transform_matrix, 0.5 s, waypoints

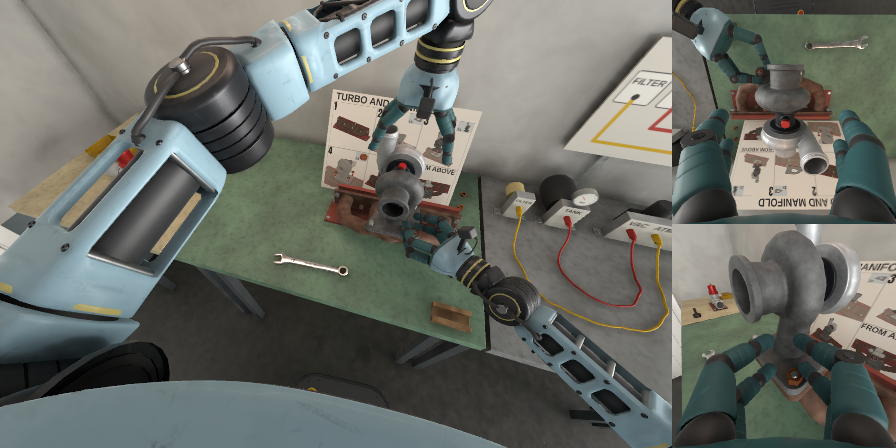R 472 -89 178, 67 72 -17, 73 -68 0, 19, tips 19 -18 131, 19 17 131, -19 24 133, -19 -16 131. L 530 -44 348, 1 0 -100, 9 100 1, 112, tips 19 66 131, 19 -66 131, -19 -66 131, -19 66 131. Base. Head 11 54. Camera 126 13 633, 57 12 -81, 20 -98 0
right matrix: 0.118 0.733 0.670 0.472 0.124 -0.681 0.722 -0.089 0.985 -0.002 -0.171 0.178; gripper: 0.019; thumb: 0.019 -0.018 0.131; index: 0.019 0.017 0.131; middle: -0.019 0.024 0.133; ring: -0.019 -0.016 0.131
left matrix: -0.995 0.095 0.013 0.530 0.095 0.995 0.005 -0.044 -0.012 0.006 -1.000 0.348; gripper: 0.112; thumb: 0.019 0.066 0.131; index: 0.019 -0.066 0.131; middle: -0.019 -0.066 0.131; ring: -0.019 0.066 0.131
base: 0.000 0.000 0.000
head: 0.200 0.943

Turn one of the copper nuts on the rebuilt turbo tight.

right matrix: 0.121 0.732 0.670 0.457 0.122 -0.681 0.722 -0.106 0.985 -0.005 -0.172 0.176; index: 0.019 0.018 0.131; middle: -0.019 0.010 0.129; ring: -0.019 -0.018 0.131
left matrix: -0.995 0.095 0.013 0.530 0.095 0.995 0.005 -0.045 -0.012 0.006 -1.000 0.348; middle: -0.019 -0.067 0.131; ring: -0.019 0.067 0.131
